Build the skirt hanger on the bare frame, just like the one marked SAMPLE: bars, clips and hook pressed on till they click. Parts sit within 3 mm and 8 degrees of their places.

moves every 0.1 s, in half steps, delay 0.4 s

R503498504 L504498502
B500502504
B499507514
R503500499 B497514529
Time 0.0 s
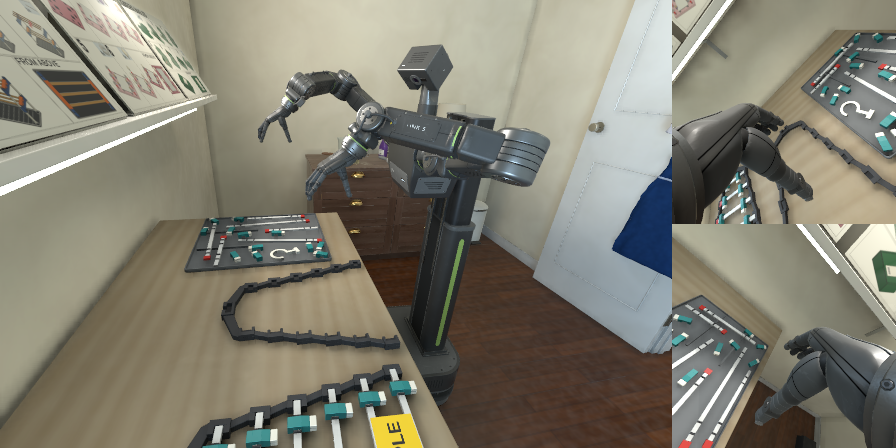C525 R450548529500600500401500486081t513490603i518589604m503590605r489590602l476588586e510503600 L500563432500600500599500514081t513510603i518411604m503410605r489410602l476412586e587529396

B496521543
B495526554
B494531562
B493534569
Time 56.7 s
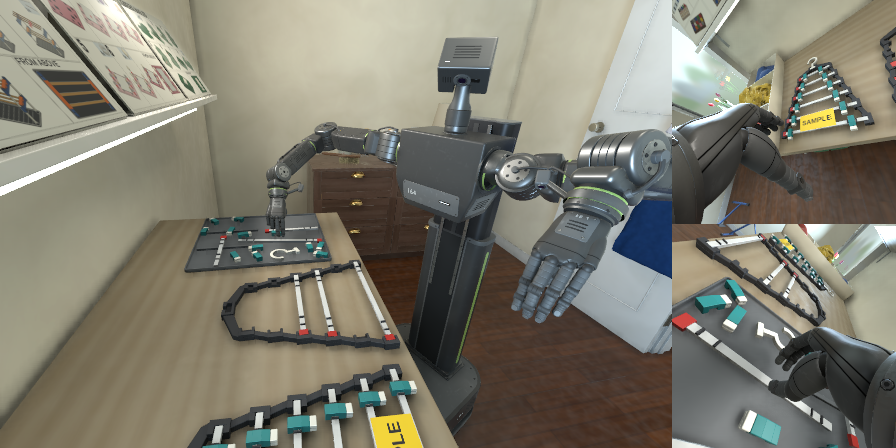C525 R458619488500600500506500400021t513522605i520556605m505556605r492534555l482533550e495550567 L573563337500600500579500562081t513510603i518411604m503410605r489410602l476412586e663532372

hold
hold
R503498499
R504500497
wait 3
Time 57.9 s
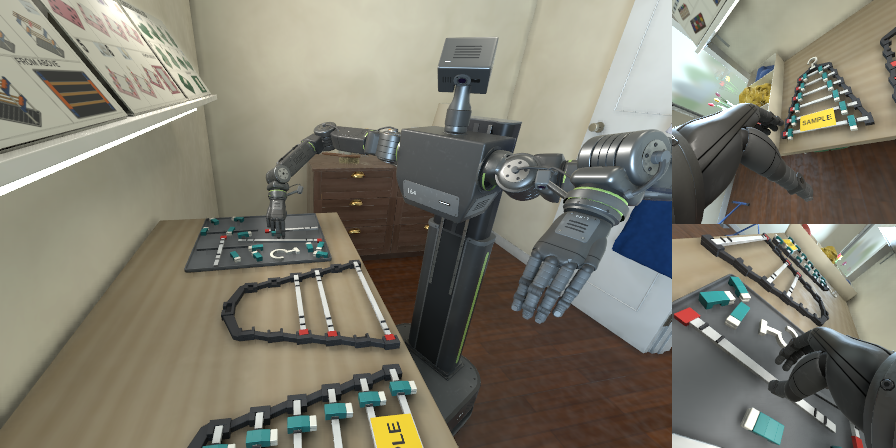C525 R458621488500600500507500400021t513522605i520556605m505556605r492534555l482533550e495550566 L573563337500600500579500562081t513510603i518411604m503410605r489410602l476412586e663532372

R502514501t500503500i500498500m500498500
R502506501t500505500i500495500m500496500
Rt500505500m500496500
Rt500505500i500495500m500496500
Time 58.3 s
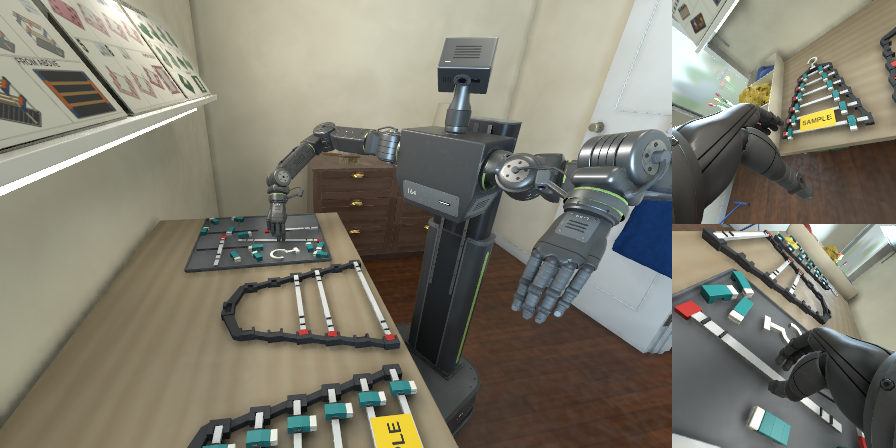C525 R458624488500600500507500400021t513522605i520556605m505556605r492534555l482533550e494550566 L573563337500600500579500562081t513510603i518411604m503410605r489410602l476412586e663532372

R502500501t500505500i500495500m500496500
Rt500505500i500495500m500496500
Rt500500499i499500500m500495500
Rt500503498i499499499m500500499
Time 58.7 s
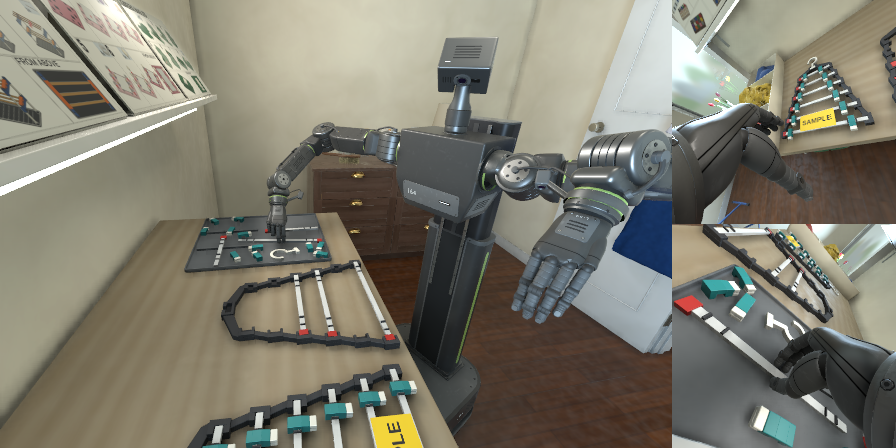C525 R458626488500600500507500400013t513527605i520552605m505552605r492534555l482533550e494550565 L573563337500600500579500562081t513510603i518411604m503410605r489410602l476412586e663532372

Rm500500499r500500499l501500499
R501494503t500504499r500500498
R502482501
R506460492500504500500
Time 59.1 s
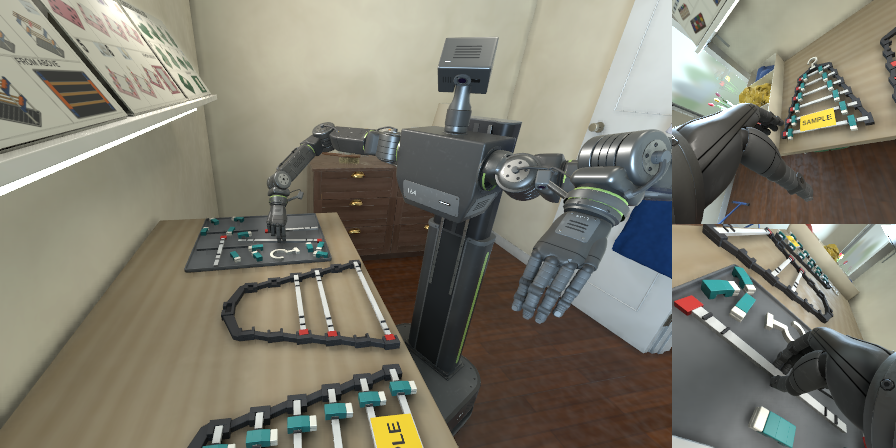C525 R459626488500600500507500400010t513527605i520550606m505549606r492534555l482533550e494550565 L573563337500600500579500562081t513510603i518411604m503410605r489410602l476412586e663532372

R515440481500510500500
R534440457500524500500
R548450435500536500500
R558470424500542500500
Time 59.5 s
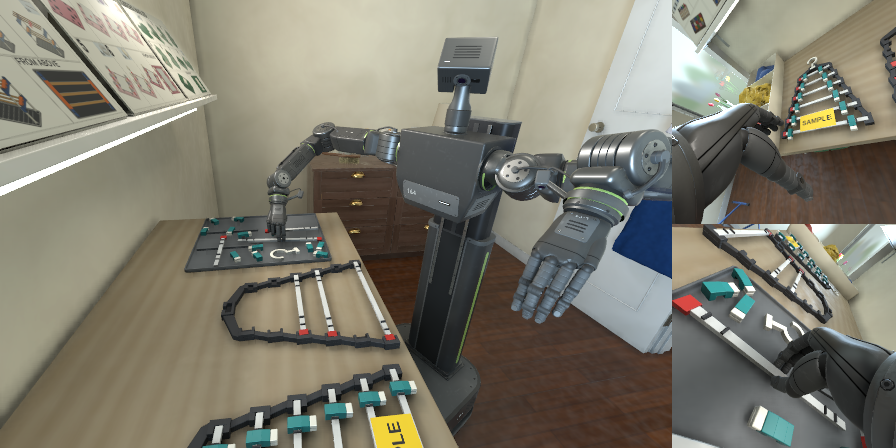C525 R459624488500600500507500400010t513528604i520550605m506551605r492534554l482533549e494550565 L573563337500600500579500562081t513510603i518411604m503410605r489410602l476412586e663532372

R558484420498542499500
R560494421498542499500
R561498419498544499500
R564498414498548499500
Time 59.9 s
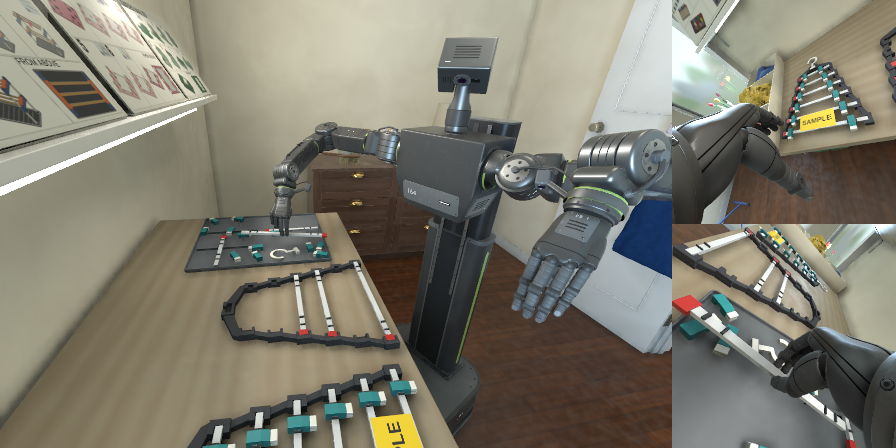C525 R464615480499600501491501400010t513528604i520550605m506551605r492534554l482533549e496550567 L573563337500600500579500562081t513510603i518411604m503410605r489410602l476412586e663532372

R567498408497552501500
R576498395497558501500
R585496382497564501500e432512312
R592496372496568500500e446504272
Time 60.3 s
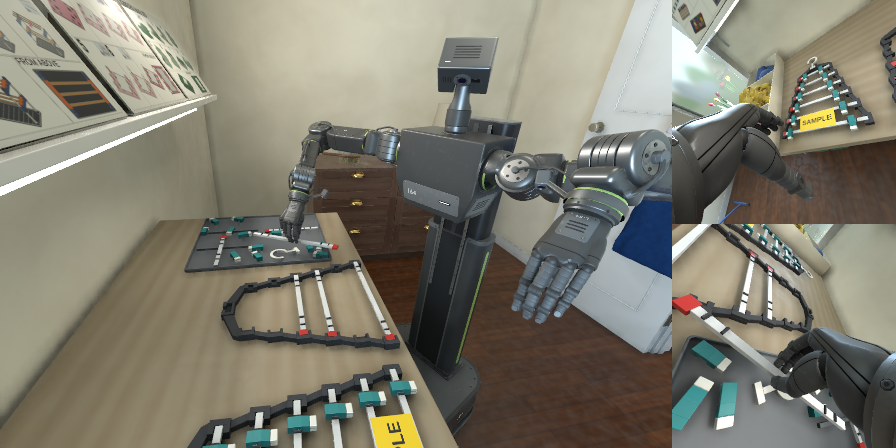C525 R475614465500600501466501406010t512528604i520550605m506551605r492534554l482533549e490548560 L573563337500600500579500562081t513510603i518411604m503410605r489410602l476412586e663532372

R596496370497570501500e476464236 Le498500499
R596498370497570501500e525408212
R592498377499570502500e575382221
R583498390498564504500e606400266
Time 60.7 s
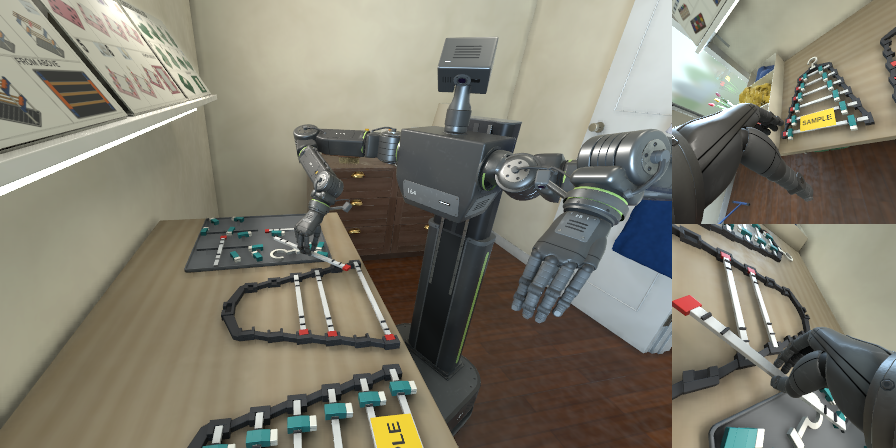C525 R488614446500600501435501424010t512528604i520550605m506551605r492534554l482533549e478549537 L573563337500600500578500562081t513510603i518411604m503410605r489410602l476412586e663532372

R573504405499554502500e613436320
R554518431499538502500e592474377
R534530457498524499500e561502424
R517528482498512499500
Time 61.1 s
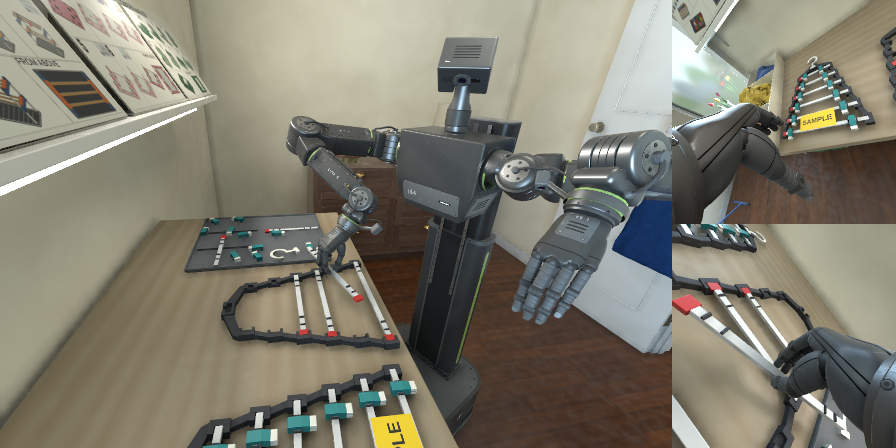C525 R504614423500600500409500458010t512528604i520550605m506551605r492534554l482533549e479537489 L573563336500600500578500562081t513510603i518411604m503410605r489410602l476412586e663531372

R507520495
R502510501500502500500
hold
R501500503500500500500
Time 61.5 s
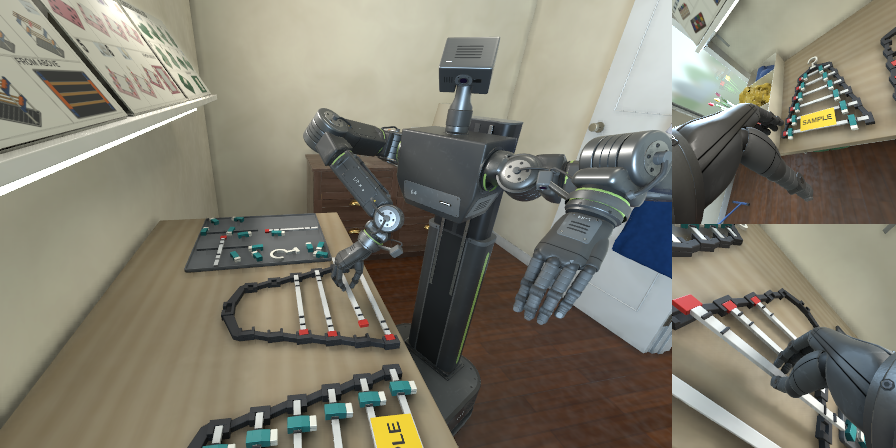C525 R513618411499600500402499480010t512528604i520550605m506551605r492534554l482533549e495530463 L574563337500600500579500562081t513510603i518411604m503410605r489410602l476412586e663531372

hold
R501498503
hold
hold
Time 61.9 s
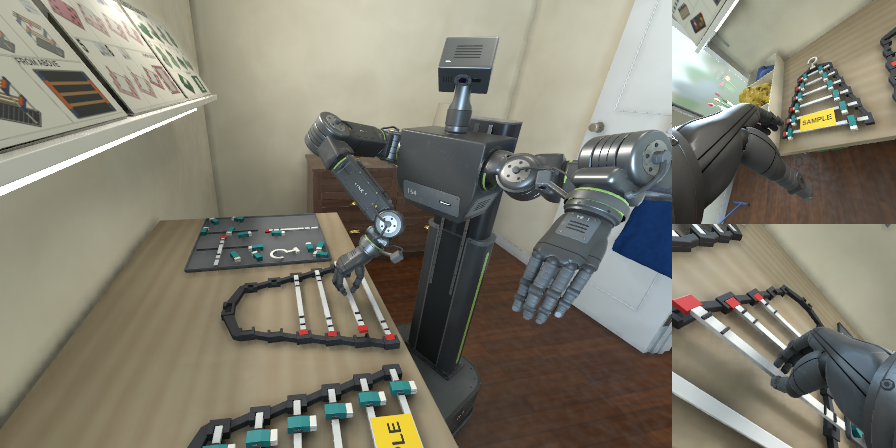C525 R514620410500600500402500481010t512528604i520550605m506551605r492534554l482533549e497532461 L573563337500600500579500562081t513510603i518411604m503410605r489410602l476412586e663531372

hold
hold
R500498504
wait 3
R499500502501502503500
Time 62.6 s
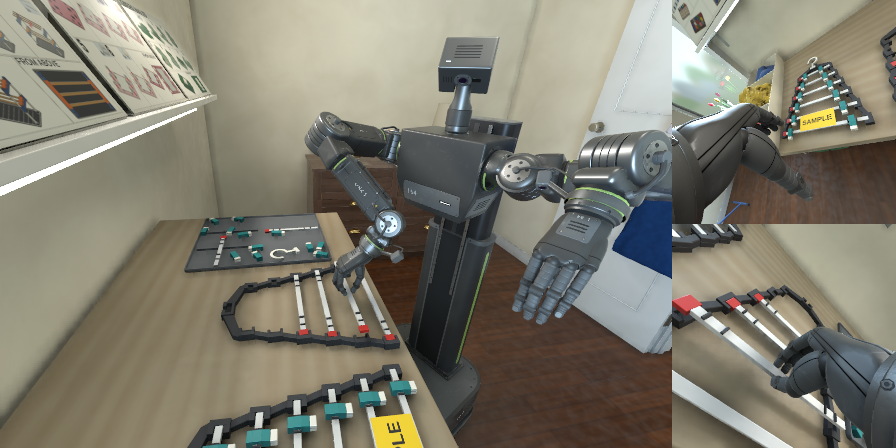C525 R514620410500600500402500481010t512528604i520550605m506551605r492534554l482533549e497532461 L573563337500600500579500562081t513510603i518411604m503410605r489410602l476412586e663531372

R499502502504502505500
R498504504505502507500e518498483
R500504504505502507500
R501506503504502505500
R501506503
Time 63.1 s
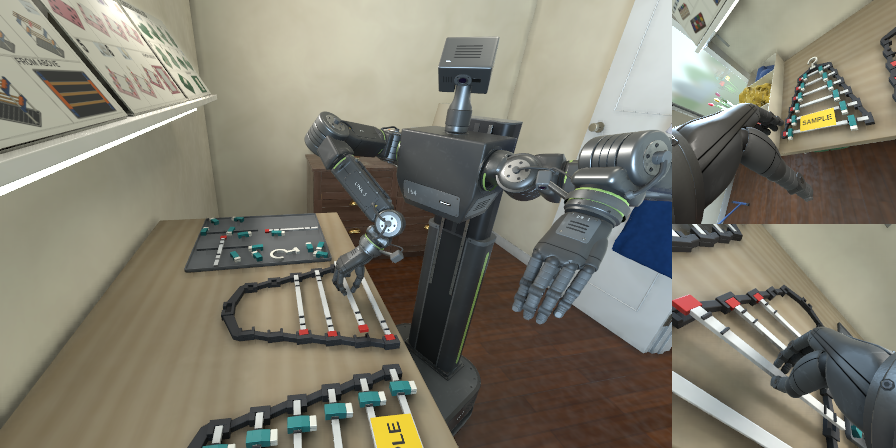C525 R514620411499600500402499481010t512528604i520550605m506551605r492534554l482533549e497532461 L573563337500600500579500562081t513510603i518411604m503410605r489410602l476412586e663531372

R501508503
R499506502
R500504500
R502502496
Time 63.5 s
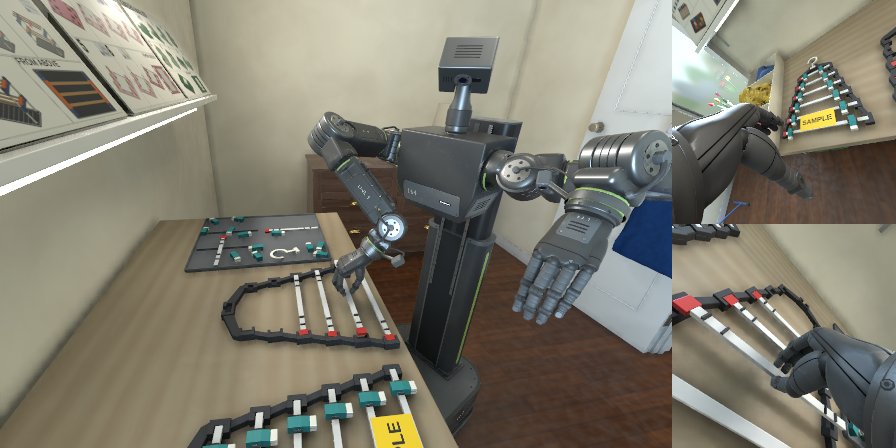C525 R513621411495600504402496482010t513528604i520550605m506551605r492534554l482533549e499532459 L574563337500600500579500562081t513510603i518411604m503410605r489410602l476412586e663531372

R501504498498500499500
R502504501496500500500
R500506504494500499500
R500504504t501502500l500500499
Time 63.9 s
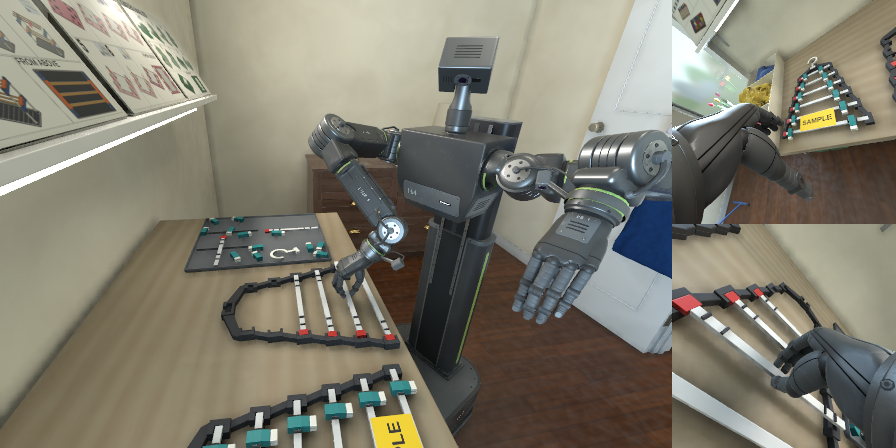C525 R513622411495600504402496483010t512528604i520550605m506551605r492534554l482533549e499533458 L573563337500600500579500562081t513510603i518411604m503410605r489410602l476412586e663531372

R500502504t500501500i500499500l500500499
Rt500499500i500501500m500501500l500500501
Rt500499500i500502500m500502500l500500501
Rt500498500i500503500m500503500
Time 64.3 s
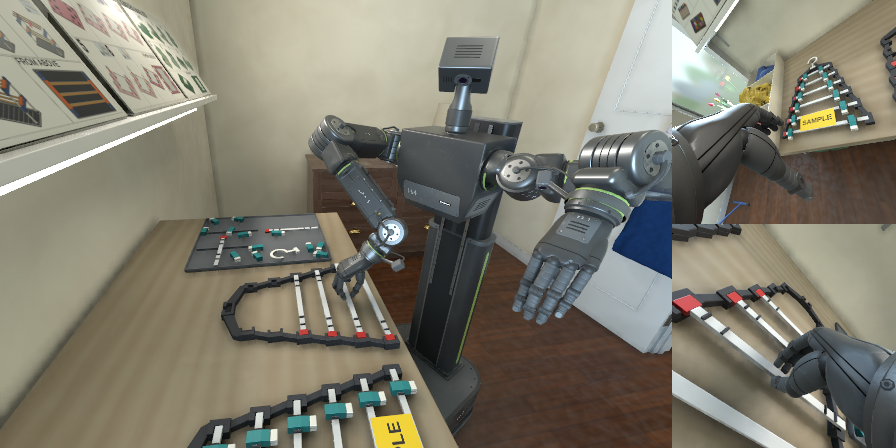C525 R514623410496600503402496483010t512528604i520550605m506551605r492534554l482533549e499534458 L573563337500600500579500562081t513510603i518411604m503410605r489410602l476412586e663531372

Rt500497500i500503500m500503500
Rt500497500i500503500r500500501
Rm500502500l500500501
Rr500500502
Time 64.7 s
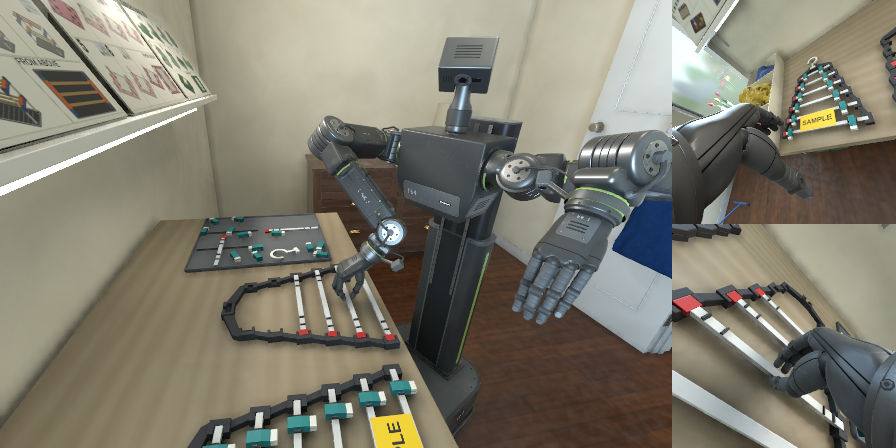C525 R514624410496600502402496483011t513527605i520551605m506551605r492534553l482533549e499534458 L573563337500600500579500562081t513510603i518411604m503410605r489410602l476412586e663531372

Rt500499500
hold
hold
R501494503498500499500
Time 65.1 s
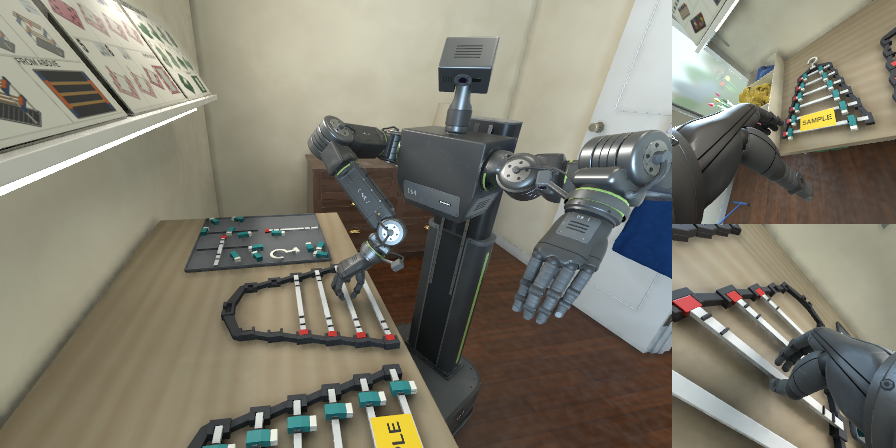C525 R514624410496600502402496483018t512524605i520555605m506555605r492534554l482533549e499534458 L573563337500600500579500562081t513510603i518411604m503410605r489410602l476412586e663531372

R499490502
R499488502
R496488503499500497500
R488492505498500495500
R478496507e487490516
R476500507497500496500
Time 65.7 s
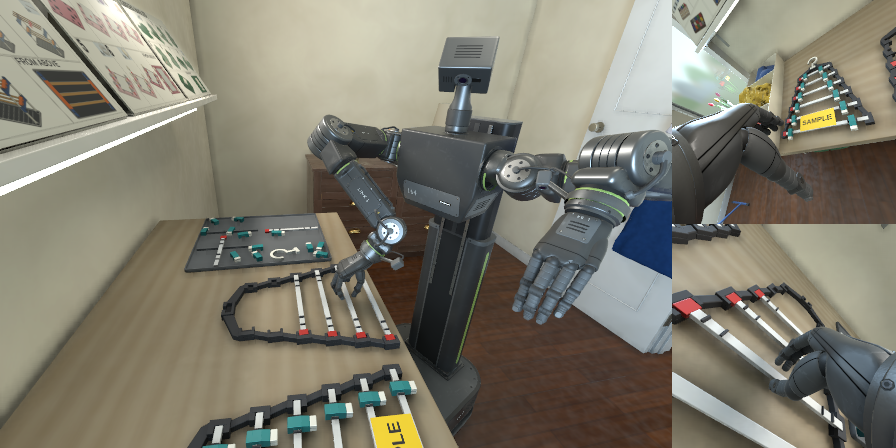C525 R513623410496600501402497483019t512524605i520555605m506555605r492534555l482533550e499534459 L573563337500600500579500562081t513510603i518411604m503410605r489410602l476412586e663531372

R479502505497500496500
R487508502
R495516502
R499522502
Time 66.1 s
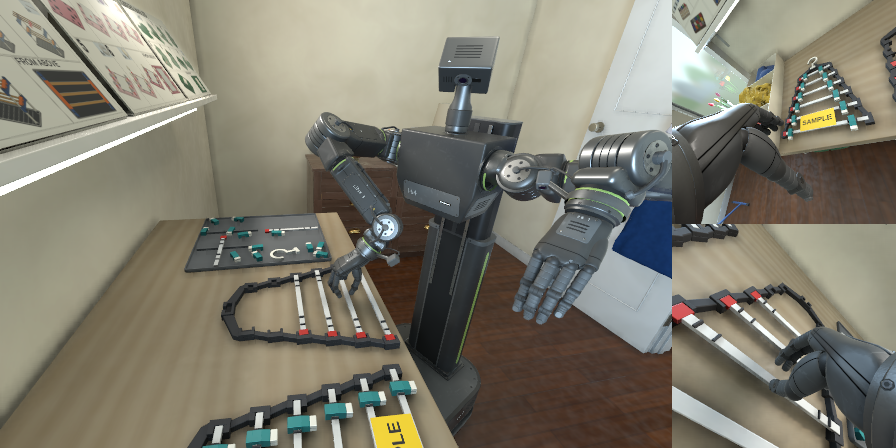C525 R511622411499600500402499483019t512524605i520555605m506555605r492534555l482533550e497532461 L573563337500600500579500562081t513510603i518411604m503410605r489410602l476412586e663531372

R501528503
R498530504
Rt501499501
R496528503t501498501
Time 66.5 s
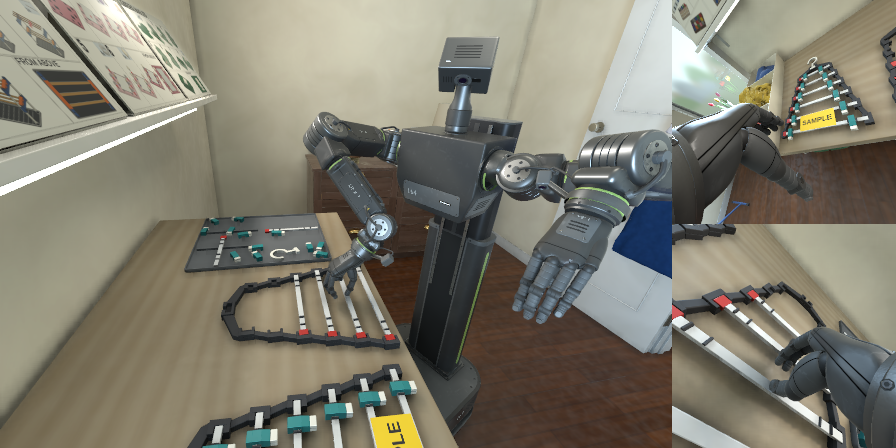C525 R509622411500600499401500483019t512524604i520555605m506555605r492534555l482533550e495532462 L574563337500600500579500562081t513510603i518411604m503410605r489410602l476412586e663531372

hold
Rt501497502
R496526503
R496518503t502496503
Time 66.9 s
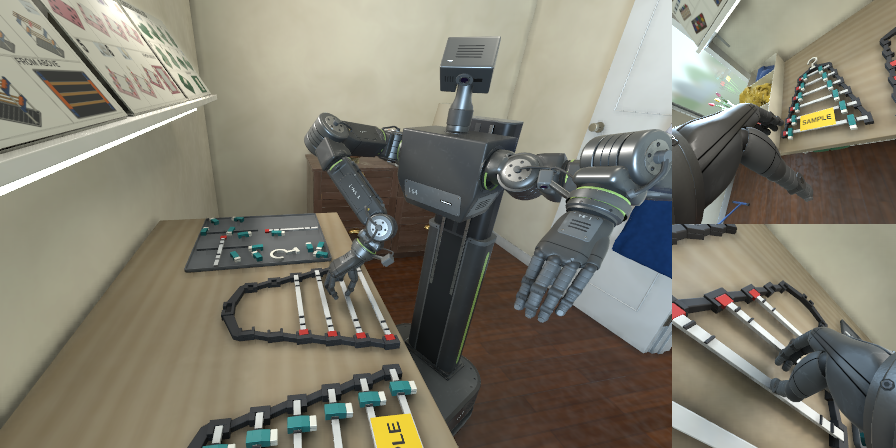C525 R510623411501600499402501483017t512525603i520555605m506555605r492534555l482533550e495533463 L574563337500600500579500562081t513510603i518411604m503410605r489410602l476412586e663532372

R496508503
R496500503
R499494502t501496502
R501492503t501497501
hold
Rt500501499
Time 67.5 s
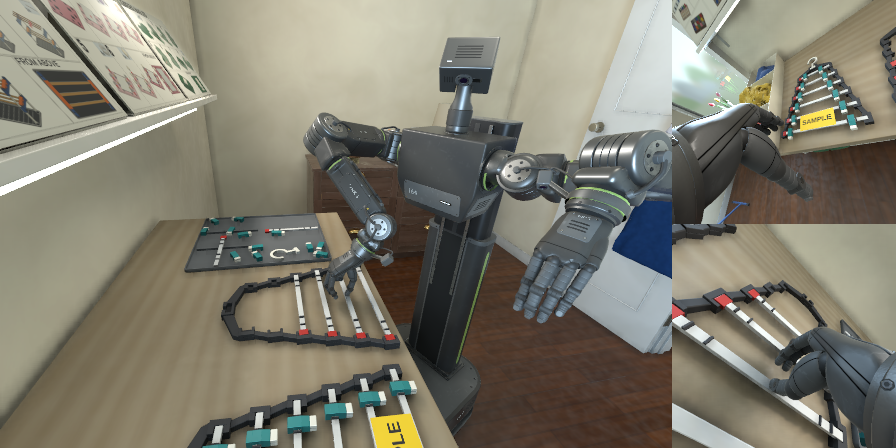C525 R509623411501600499401501483018t513524605i520555605m506555605r492534555l482533550e495533463 L574563337500600500579500562081t513510603i518411604m503410605r489410602l476412586e663532372

Rt499502498
hold
Rt499501499
R501494503e507492495
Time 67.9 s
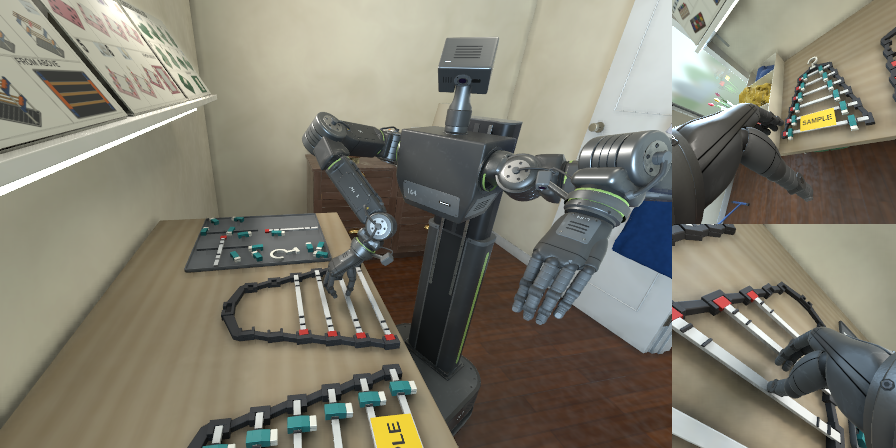C525 R509622411500600499401500483022t513521606i520555605m506555605r492534555l482533550e495532463 L573563337500600500579500562081t513510603i518411604m503410605r489410602l476412586e663531372

R500486504
R494472511500496500500t501505499i500497499m500498499
R487462520500492500500t500501500i500499500m500499500
R470466539500482500500t501506499i499497500m500497500r500500499
R455478560500474500500t500498501i500501501m500500501r500499500
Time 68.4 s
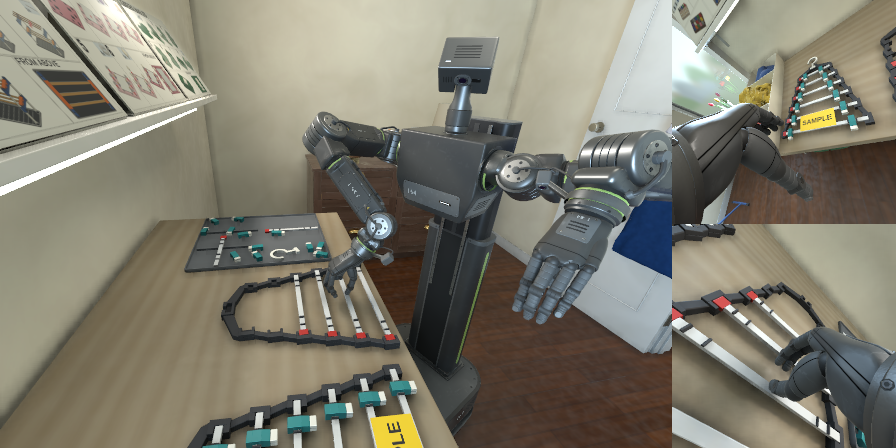C525 R509621411500600499401500483020t513523604i520555605m506555605r492534555l482533550e495532463 L573563337500600500579500562081t513510603i518411604m503410605r489410602l476412586e663531372

R435490584500462500500i500501500e448468599
R422496601500454500500r500500501e442474627
R416498612500450500500m500501500e430502671
R416500616500448500500e430540710 Le499496502
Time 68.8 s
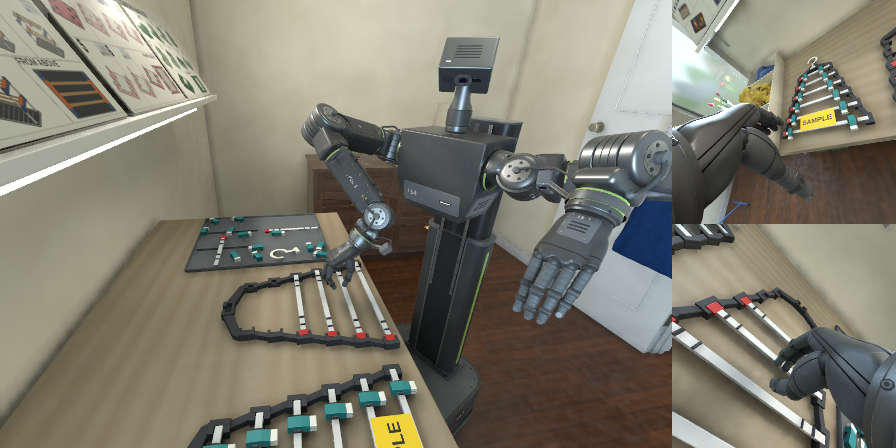C525 R507616414500600499402500478016t513526604i520553605m506554605r492534555l482533550e493527467 L574563337500600500579500562081t513510603i518411604m503410605r489410602l476412586e663531372

R415500618500448500500e450568740
R412500619500446500500e485578746
R410500620502446501500e521578735
R411500616501448503500e548572709
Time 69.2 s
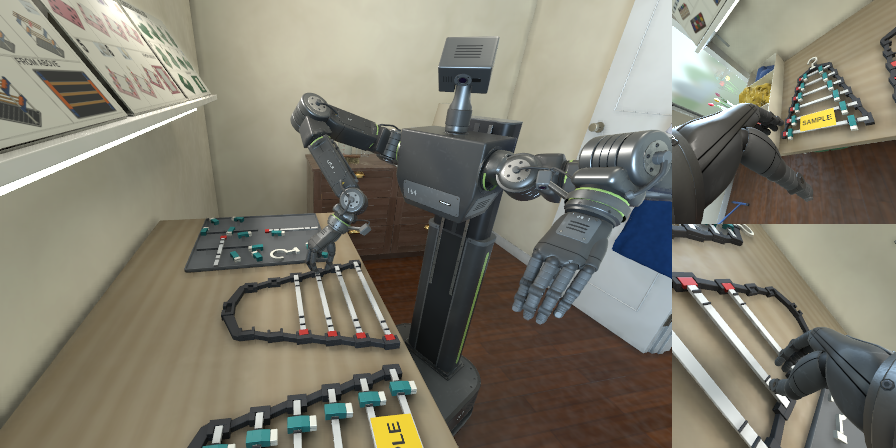C525 R494615430500600499411500453018t513524605i520554605m506554605r492534556l482533550e482522490 L573563337500600500579500562081t513510603i518411604m503410605r489410602l476412586e663531372

R419504606501454503500e559564667
R429510591499460502500e555552618
R446518569499468502500e540540571
R464526547499478502500e523528537
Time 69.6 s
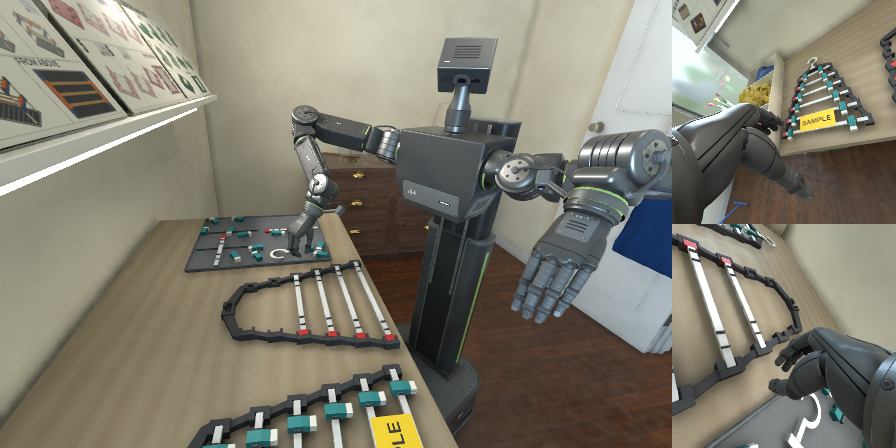C525 R478615450501600500432501427018t513524605i520554605m506555605r492534556l482533550e477535532 L573563337500600500579500562081t513510603i518411604m503410605r489410602l476412586e663531372

R480524525e509520514
R492518511
hold
hold
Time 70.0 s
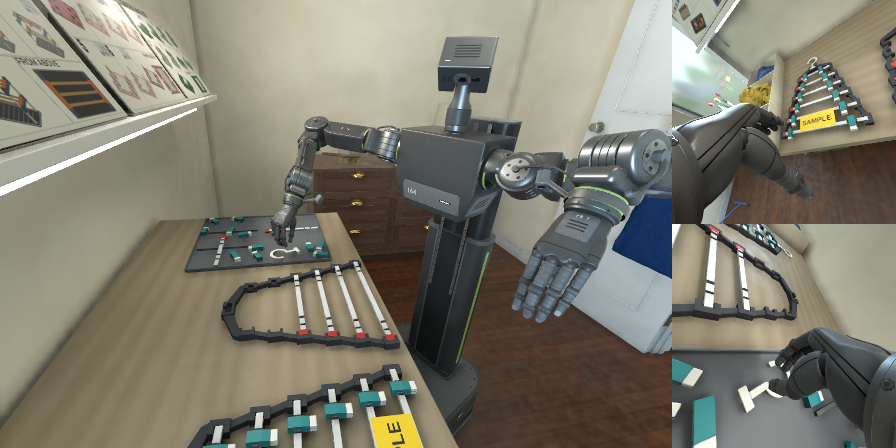C525 R465617467501600500452500412018t513524605i520554605m506555605r492534556l482533550e487545556 L573563337500600500579500562081t513510603i518411604m503410605r489410602l476412586e663530372

hold
hold
R502500501
R502502501500498500500
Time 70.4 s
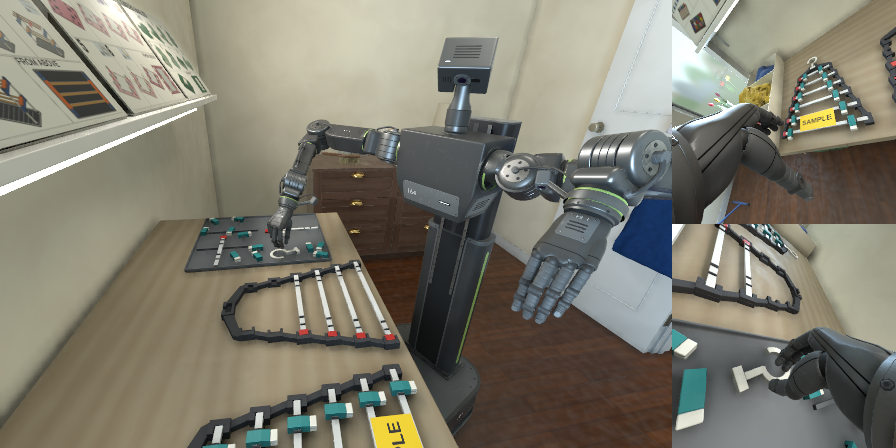C525 R463620470500600500457500410018t513524605i520554605m506555605r492534556l482533550e488547558 L573563337500600500579500562081t513510603i518411604m503410605r489410602l476412586e663531372

R504506502e498506499
R504514502500496500500e499512497 Le499506497
R502526501e497516494
R502528501 Le500496500
R502522501
R502512501t500507500i500496500m500495500
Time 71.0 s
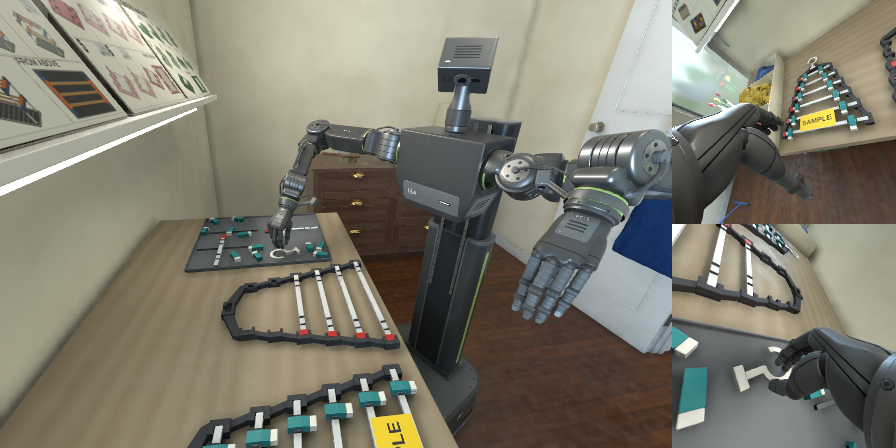C525 R463621470500600500457500410018t513524605i520554605m506555605r492534556l482533550e488547558 L573563337500600500579500562081t513510603i518411604m503410605r489410602l476412586e663531372

hold
Ri500496500m500495500
Rt500508499i500495500m500494500
R499502502t500507499i500495500m500494500
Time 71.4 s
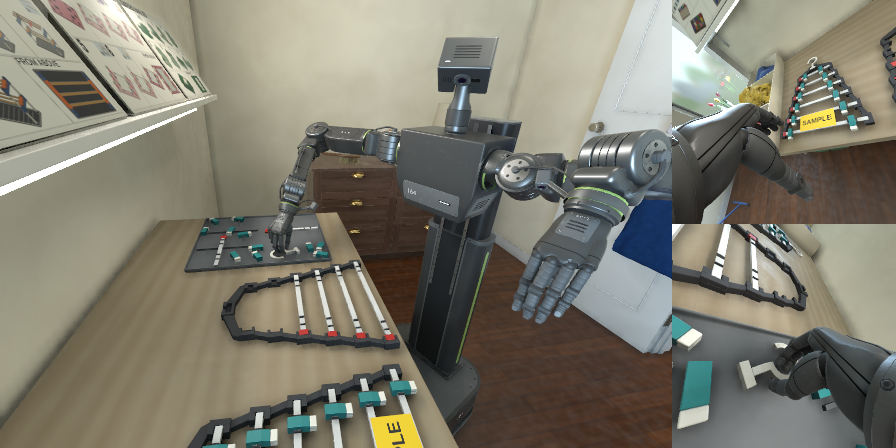C525 R463625470500600500458500409018t513524605i520554605m506555605r492534556l482533550e488549557 L573563337500600500579500562081t513510603i518411604m503410605r489410602l476412586e663531372

Rt500504499i500499500m500499500
Rt500509497i499499499m499498498r500500499
Rt501513495i499497498m499497497r500500497l501500498
R502498501
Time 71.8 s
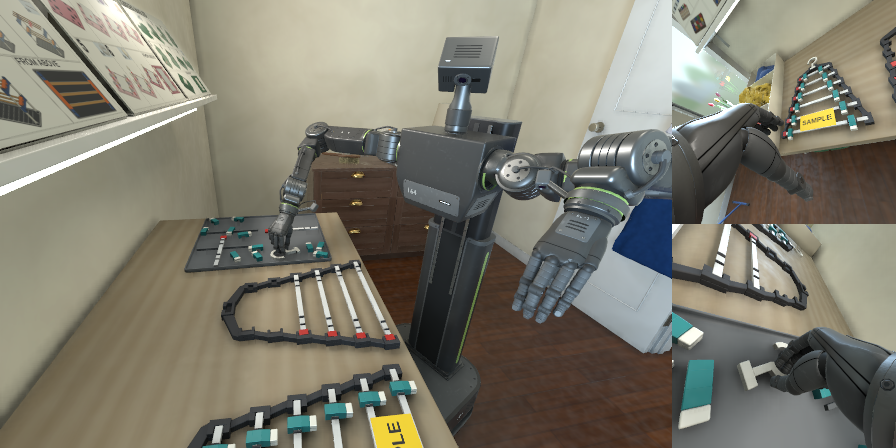C525 R463626470500600500458500409009t513528605i520550605m506549606r492534556l482533550e487549557 L573563337500600500579500562081t513510603i518411604m503410605r489410602l476412586e663531372

R500492500i499495499m500495498
R500474496t500511497m500494498r500500498l500500498
R497452489499502502500r500500498
R486438470499504502500r500500498l500500498
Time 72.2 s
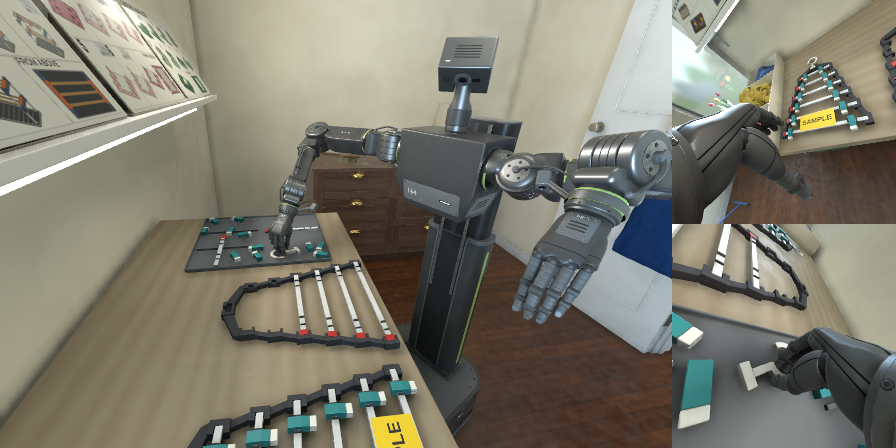C525 R463626470500600500458500409007t513529605i520549605m505549605r492534555l482533549e487549557 L573563337500600500579500562081t513510603i518411604m503410605r489410602l476412586e663531372

R475442444502508501500
R462458414502512501500t501511497r500500498l501501498
R451478388502516501500
R444490371501518503500
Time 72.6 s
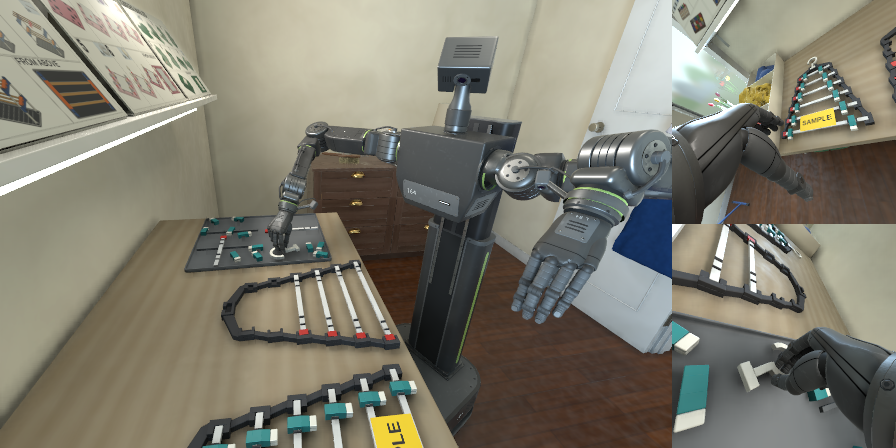C525 R463622469500600500458500409006t512530605i519549606m506549606r492534552l482533547e488549557 L573563337500600500579500562081t513510603i518411604m503410605r489410602l476412586e663531372

R440496362499520502500r500501498l500500499e454488351
R439496359499520502500
R439498359501520503500
R439498359500520504500
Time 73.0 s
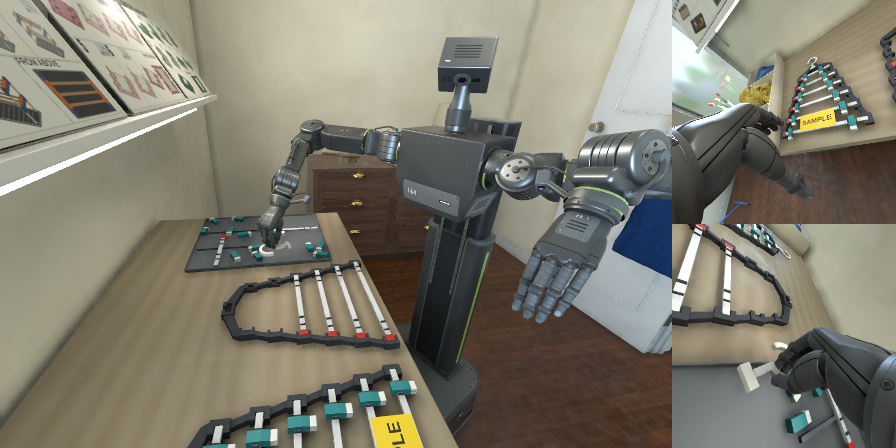C525 R456614456500600501452501412006t512530605i519549606m506549606r492534550l483534545e481546546 L573563337500600500578500562081t513510603i518411604m503410605r489410602l476412586e663531372

R439498359500520504500m499493497r499501499l500501499
R440500369500518504500
R448504384500516504500
R461512411498514504500
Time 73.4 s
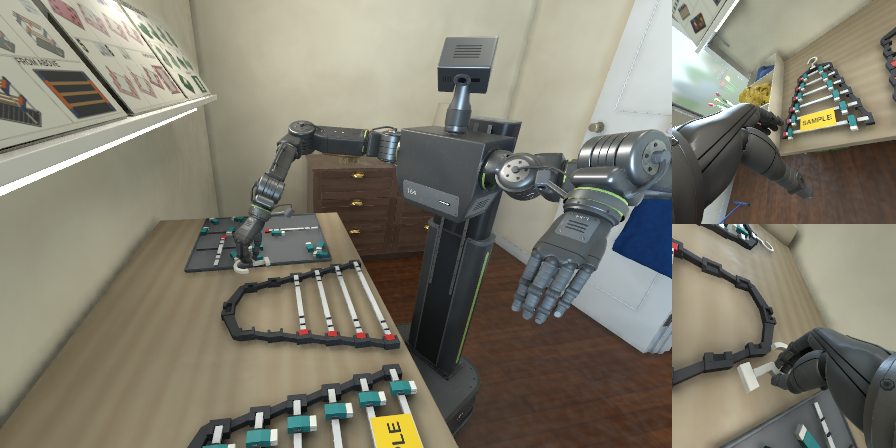C525 R445614431500600502442502418006t512530605i519549606m506549606r492534548l482534544e474544519 L573563337500600500579500562081t513510603i518411604m503410605r489410602l476412586e663531372

R475524441498510504500
R485528469
R490524488
R496514498
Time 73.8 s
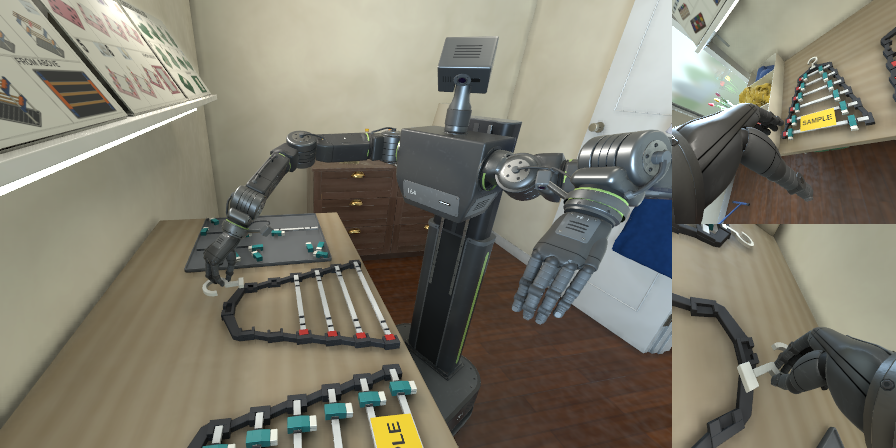C525 R435614407499600503434502425006t512530605i519549606m505549606r491535548l482535543e477550491 L573563337500600500578500562081t513510603i518411604m503410605r489410602l476412586e663531372

hold
hold
R501500503
hold
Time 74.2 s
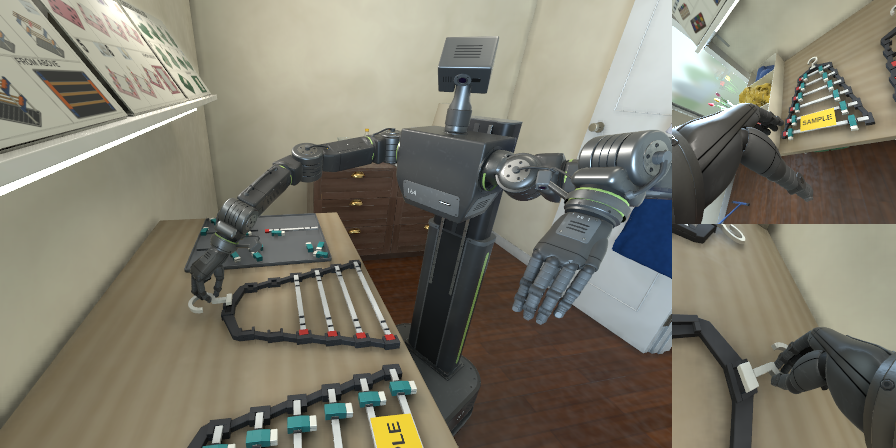C525 R431618399498600503431501428006t512530605i519549606m505549606r491535548l482535543e483556479 L573563337500600500579500562081t513510603i518411604m503410605r489410602l476412586e663530372

hold
hold
R500502504496504507500e498492504
R501504507492506511500
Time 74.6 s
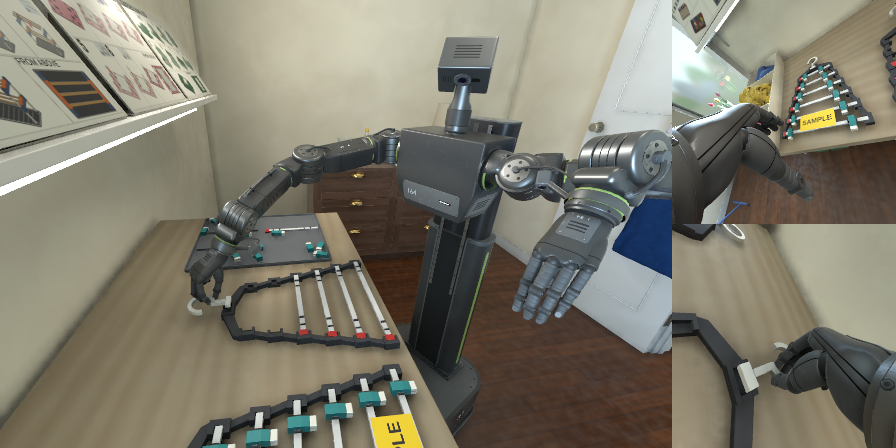C525 R431619398498600503431500428006t512530605i519549606m505549606r491535548l482535543e483556479 L573563337500600500579500562081t513510603i518411604m503410605r489410602l476412586e663530372

R501506507490506515500
R502508508488504514500
R503508506492502511500
R504506505
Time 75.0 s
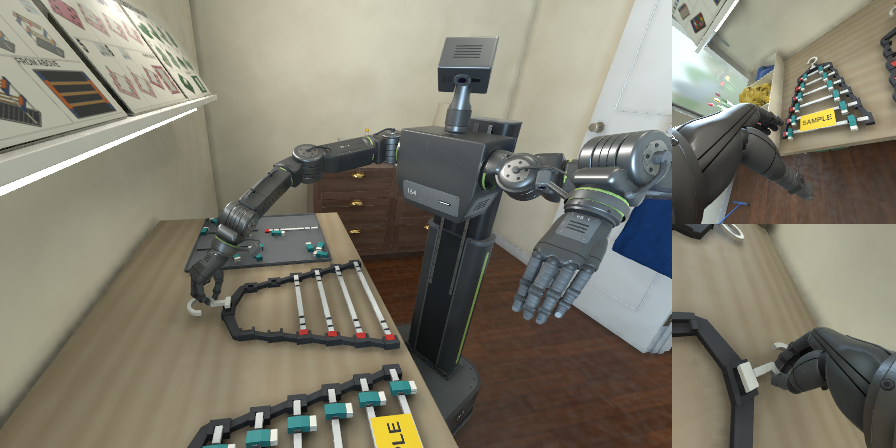C525 R431619398495600502430498429006t512530605i519549606m505549606r491535548l482535543e483556479 L573563337500600500579500562081t513510603i518411604m503410605r489410602l476412586e663531372

R504504505498500504500
R507502504
R503504504500500496500
R501506503500500491500
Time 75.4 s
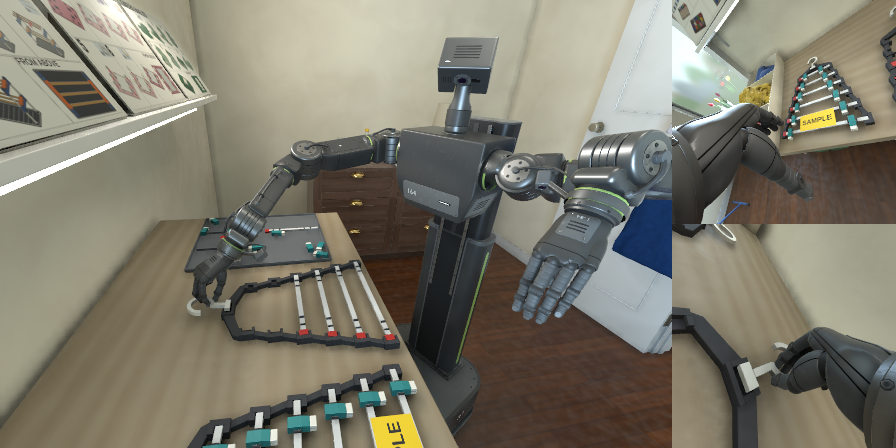C525 R430621399487599496429488431006t512530605i519549606m505549606r491535548l482535543e481554482 L573563337500600500579500562081t513510603i518411604m503410605r489410602l476412586e663531372

R499508502500500491500
R499508502501500494500
R498508504
R498506504502500496500t501508498i500496499m500495498r500501499
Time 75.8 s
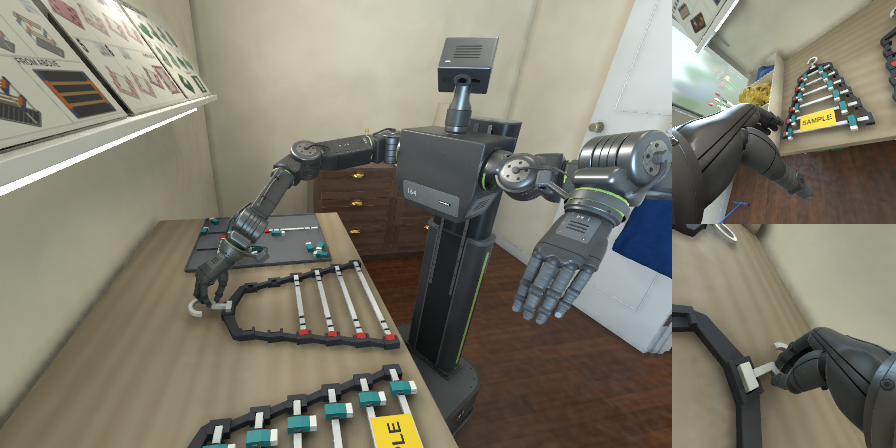C525 R431622399488599496428488431006t512530605i519549606m505549606r491535548l482535543e481554483 L573563337500600500579500562081t513510603i518411604m503410605r489410602l476412586e663531372

Rt500503499i500499499m500498499r500501500
R501500503t500499500i500501500m500501500r500499500
Rt500499500i500502500m500502500r500499500
Rt500499500i500502500m500502500
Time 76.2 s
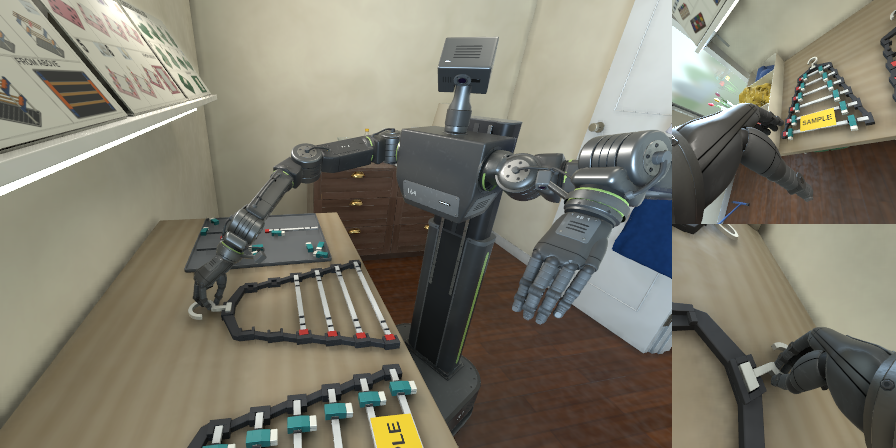C525 R431624399492600496428492431006t512530605i519549606m505549606r491535547l482535543e482556481 L573563337500600500579500562081t513510603i518411604m503410605r489410602l476412586e663531372

Rt500498500i500503500m500502500
Rt500495500i500505500m500504500r500500501l500500501
Rt500496499i500503500m500503499r500499503l500498502
Rt500498499i500501500l500499504
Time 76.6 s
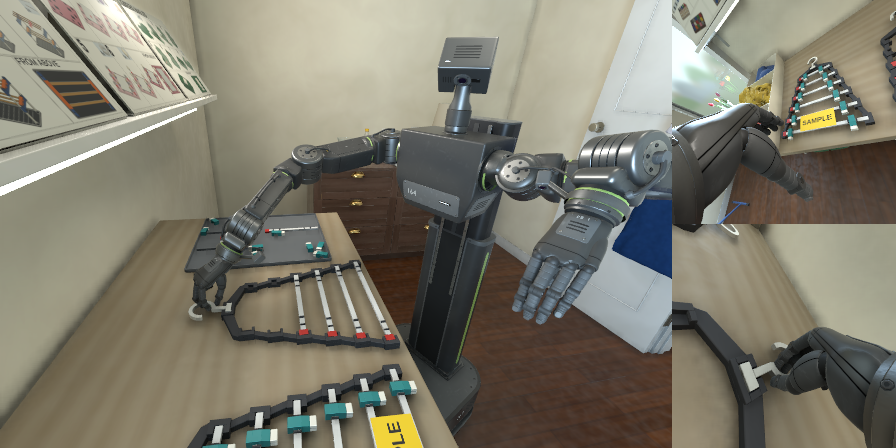C525 R431624399493600497428493431010t512528605i520551606m506551606r492535547l482535543e482557481 L573563337500600500579500562081t513510603i518411604m503410605r489410602l476412586e663531372

Rr500499506l500499503
hold
Rl500500501
Rm500499500r500500502l500500501
